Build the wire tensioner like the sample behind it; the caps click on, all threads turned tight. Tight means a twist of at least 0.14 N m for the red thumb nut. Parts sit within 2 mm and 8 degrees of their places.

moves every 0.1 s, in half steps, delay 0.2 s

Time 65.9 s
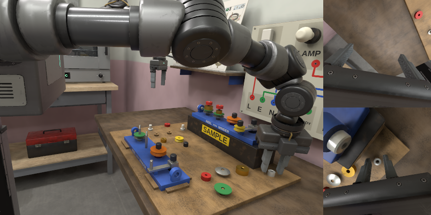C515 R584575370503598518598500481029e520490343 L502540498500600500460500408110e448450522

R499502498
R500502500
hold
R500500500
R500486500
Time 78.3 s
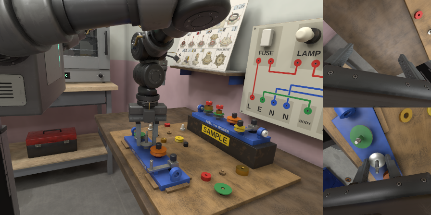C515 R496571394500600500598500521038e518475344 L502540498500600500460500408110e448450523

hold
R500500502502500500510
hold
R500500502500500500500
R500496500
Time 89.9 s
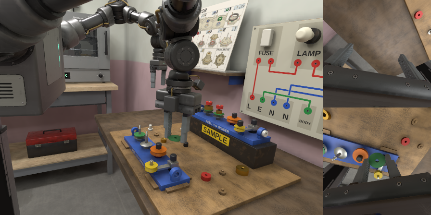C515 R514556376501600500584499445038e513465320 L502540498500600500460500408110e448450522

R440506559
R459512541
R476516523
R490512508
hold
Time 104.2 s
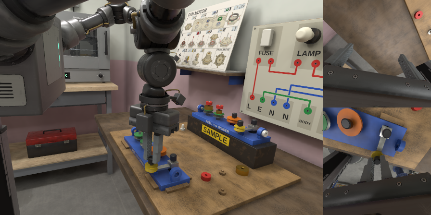C515 R501564358500600500584500445016e510471303 L502540498500600500460500408110e448450522

R500518500
hold
hold
R502516499
hold
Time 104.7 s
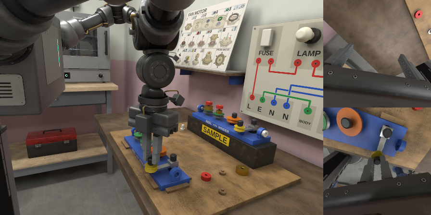C515 R501564358500600500584500445016e510471303 L502540498500600500460500408110e448450522

R502514499500502500500
R502510499
R502504499500500500510
R502504500500500500509
hold
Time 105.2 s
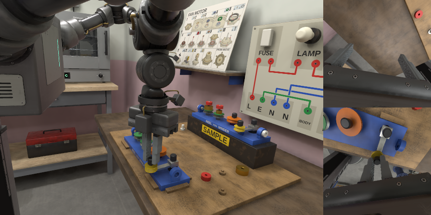C515 R501564358500600500583500445016e510471303 L502540498500600500460500408110e448450522

hold
R500498500
R498488500
R498480500
R500480498
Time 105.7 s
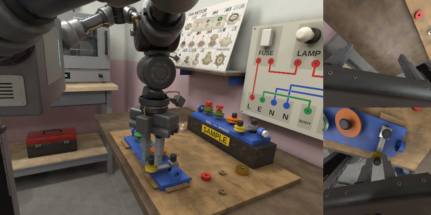C515 R501565358500600500583500445025e510472304 L502540498500600500460500408110e448450522

R500484498
hold
hold
R500500502500500500475
hold
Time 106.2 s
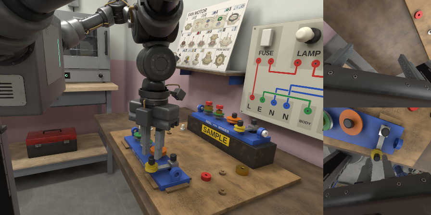C515 R501561358500600500583500445025e509469303 L502540498500600500460500408110e448450522

hold
hold
hold
R500504500
R500508500
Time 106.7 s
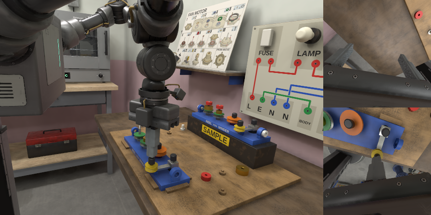C515 R501561358500600500583500445000e509469303 L502540498500600500460500408110e448450522

R500510500
R500510500
R500510500
R500514498e502502500
R500516498
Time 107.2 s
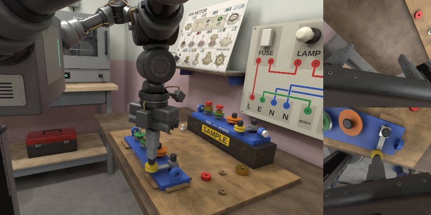C515 R501562358500600500583500445000e509470303 L502540498500600500460500408110e448450522

R500520498
hold
hold
hold
R502504499
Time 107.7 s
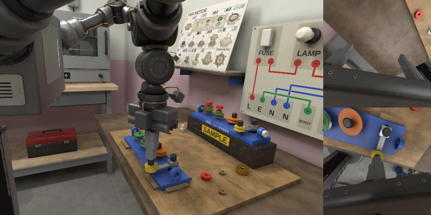C515 R501562358501600500583499445000e509469303 L502540498500600500460500408110e448450523

R502490499
R502490500
R500490500
R504486501
R514478503500500500540
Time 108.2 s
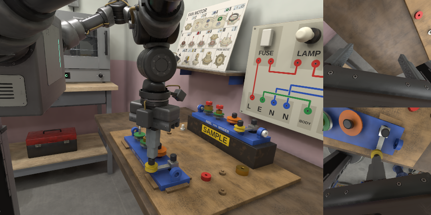C515 R502561358500600500583500445000e509468303 L502540498500600500460500408110e448450522

R539484508500502500540
R567494513500504500540
R586506518500504502529
R596512520500504500500e515508529
R598516519500506498500e517512537
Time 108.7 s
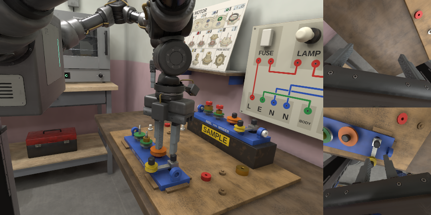C515 R512558360500600500582500443038e508467303 L502540498500600500460500408110e448450522

R600518519500508498500e518514542
R600524519500508500500e521518549
R598526521500506498500
R598526521500506498500
R596528520500506498500
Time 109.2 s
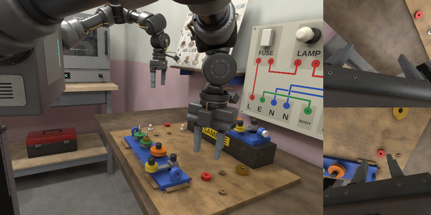C515 R536562365499600500579501439045e513471314 L502540498500600500460500408110e448450522

R586528518499504498500
R571526514499504498500
R549522510
R529518507
R512510503
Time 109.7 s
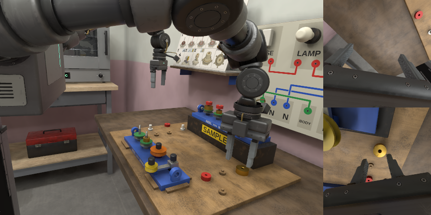C515 R560569370499600500576500435045e518478331 L502540499500600500460500408110e448450522

R504502501
hold
hold
R498504500
R498510500
R498516500
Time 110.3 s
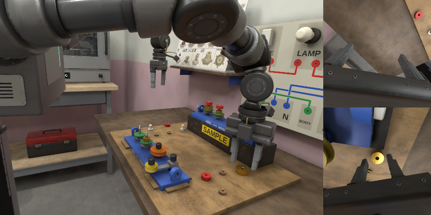C515 R564571371500600500576500435045e519480335 L502540498500600500460500408110e448450522

R500518500
R500516500
R500512500500500500460
R500506500500500500460
R500504500500500500460
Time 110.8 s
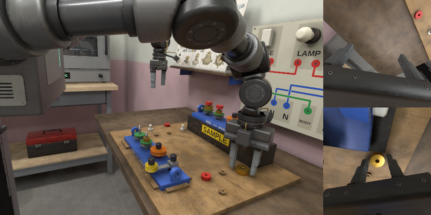C515 R564576371500600500576500435045e519483335 L502540498500600500460500408110e448450522

R500502500500500500466
hold
hold
R498500500
R491492502
R482482508
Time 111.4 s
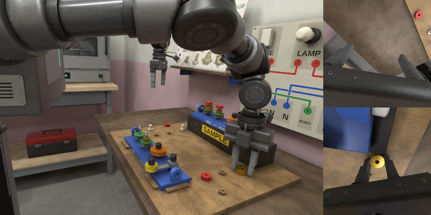C515 R564576371500600499576500435033e519483335 L502540498500600500460500408110e448450522

R464472518
R444470527
R427468535
R420468539e493468488
R413470542
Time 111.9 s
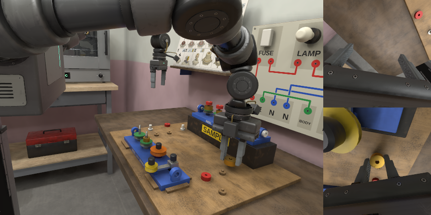C515 R554571375500600499576499435033e518479332 L502540498500600500460500408110e448450522

R412470544
R413472542
R412472544e495472519
R411474543e492460531
R409476543e491460535
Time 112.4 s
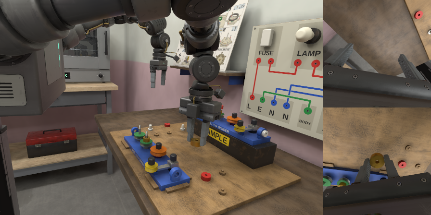C515 R531563387501600500576499435033e517473331 L502540498500600500460500408110e448450522

R408478545
R410478545
R412482544
R413486542
R422492538
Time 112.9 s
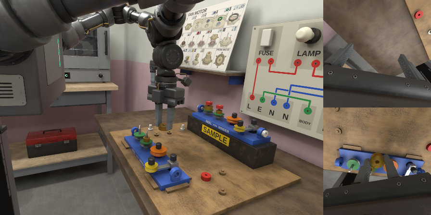C515 R509557398501600500576499435033e515464342 L502540498500600500460500408110e448450522

R436498531
R455506522
R474510514
R488508505
R496502499502500500500
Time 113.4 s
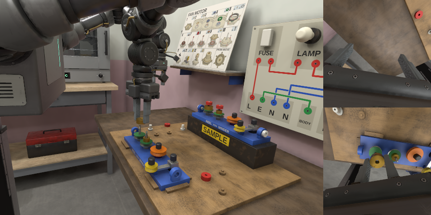C515 R490556407500600499576499435033e513463356 L502540499500600500460500408110e448450522

hold
hold
R502502500
R503504503
R501510502
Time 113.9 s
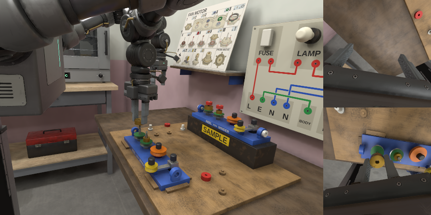C515 R489557407500600500576500435033e513464356 L502540498500600500460500408110e448450522

R500514500
R499522498
R498528500e501514511
R500528500e501516511
R500526500
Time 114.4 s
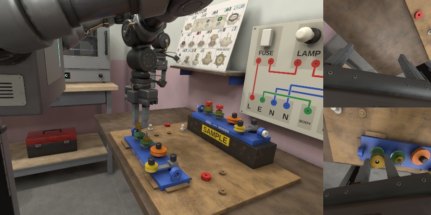C515 R489561407500600500576500435033e514467357 L502540498500600500460500408110e448450522

R500518500500500500500
R500510500
hold
hold
hold
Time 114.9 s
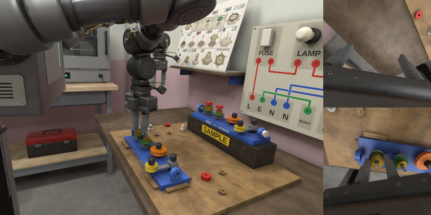C515 R489566407500600500576500435033e515471359 L502540498500600500460500408110e448450522

R500500500500500500510
R500500500500500500509
R500498500
R500494500 L500500498500500500460
R500482500 L503508488500500500460
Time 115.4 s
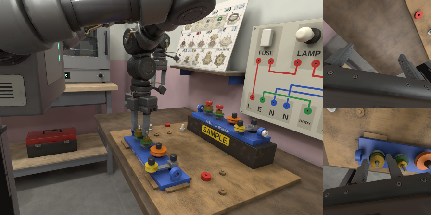C515 R489566407500600500576500435043e515471359 L502540498500600500460500408110e448450522

R500470498 L506516477500500500460
R510450492 L512526462500502500460
R523436483 L518536447500502500460
R546440466 L521548433500502500460
R568452453 L524554423500502498470
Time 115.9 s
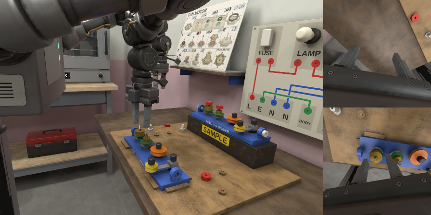C515 R491558407500600500576500435042e514466357 L504544492500600500460500408072e451452520

R582472445 L525558420
R585492441e500496428 L524558422500502500500
R585506441 L524558423500504500500
R585514443 L523556427
R583524443 L518552437e537536445
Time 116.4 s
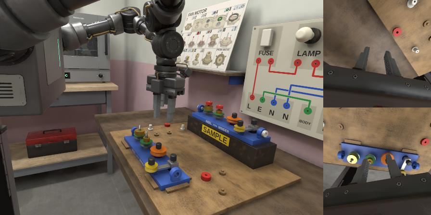C515 R510549393500600500576500435042e513459337 L510559472500600500458500409036e465462508

R580528444 L515544450
R571530450 L511534466500502500500
R556530461 L505524481
R537524474 L502512492
R522518485
